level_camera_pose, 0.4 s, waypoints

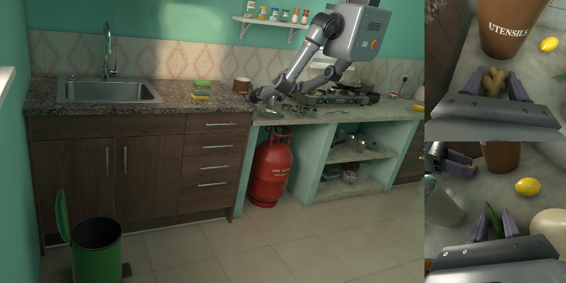R 509 662 2280, -80 57 -18, -22 0 97, 33. L 324 661 2166, -27 57 77, 94 0 33, 54. Base. Camera 1481, 6 41 91, 99 -13 0
R627666820420557482478500597033 L581665791473557577594500533054 B500500500

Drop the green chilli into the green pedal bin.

R627666820420557482478500597025 L581665791473557577594500533048
